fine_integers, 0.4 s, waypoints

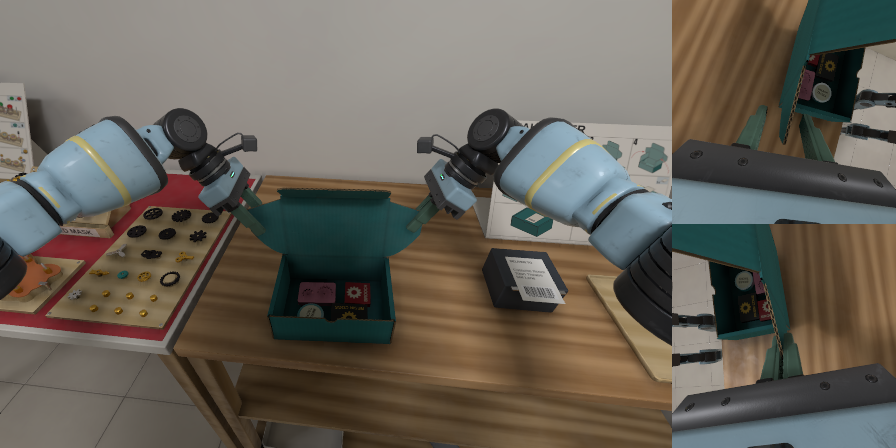R 659 -93 973, -9 52 -85, 99 9 -5, 2. L 639 209 970, 2 -52 -85, -99 -11 4, 44. Base. Head 6 40. Camera 178 9 1365, 76 8 -64, 11 -99 0
65857,-9284,97257,-18118,-19515,-4610,208,63884,20904,97041,20139,-17888,5298,4393,0,0,0,1055,6993

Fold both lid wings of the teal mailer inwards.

65807,-9273,97349,-18101,-19475,-4662,29,63850,20941,97060,20290,-17768,5337,2020,20,-21,0,1052,6992
